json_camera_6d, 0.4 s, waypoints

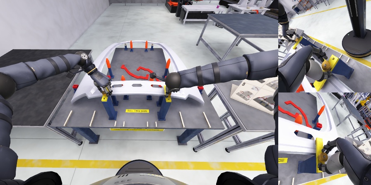R 182 4 629, 0 65 76, 50 -66 56, 39, tips 15 20 125, 24 73 126, 6 74 125, -10 40 66, -22 39 59. L -215 1 633, 0 65 76, -87 -37 31, 39, tips 15 -20 125, 24 -74 125, 6 -73 126, -10 -40 66, -22 -39 60. Base. Head 0 50. Camera 774, 0 -64 -77
{"right": {"position": [0.182, 0.004, 0.629], "rotation": [-0.867, -0.381, 0.320, 0.498, -0.661, 0.561], "gripper": 0.039, "thumb": [0.015, 0.020, 0.125], "index": [0.024, 0.073, 0.126], "middle": [0.006, 0.074, 0.125], "ring": [-0.010, 0.040, 0.066], "little": [-0.022, 0.039, 0.059]}, "left": {"position": [-0.215, 0.001, 0.633], "rotation": [-0.487, 0.663, -0.569, -0.873, -0.373, 0.314], "gripper": 0.039, "thumb": [0.015, -0.020, 0.125], "index": [0.024, -0.074, 0.125], "middle": [0.006, -0.073, 0.126], "ring": [-0.010, -0.040, 0.066], "little": [-0.022, -0.039, 0.060]}, "base": [0.000, 0.000, 0.000], "head": [0.001, 0.874]}

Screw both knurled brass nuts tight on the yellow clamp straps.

{"right": {"position": [0.182, 0.004, 0.631], "rotation": [-0.865, -0.385, 0.322, 0.502, -0.659, 0.560], "gripper": 0.014, "thumb": [0.015, 0.027, 0.125], "index": [0.024, 0.063, 0.126], "middle": [0.006, 0.066, 0.125], "ring": [-0.010, 0.040, 0.067], "little": [-0.022, 0.040, 0.060]}, "left": {"position": [-0.214, 0.000, 0.634], "rotation": [-0.492, 0.661, -0.567, -0.871, -0.375, 0.318], "gripper": 0.014, "thumb": [0.015, -0.027, 0.125], "index": [0.024, -0.066, 0.125], "middle": [0.006, -0.064, 0.126], "ring": [-0.010, -0.040, 0.065], "little": [-0.021, -0.039, 0.060]}, "base": [0.000, 0.000, 0.001], "head": [0.001, 0.874]}
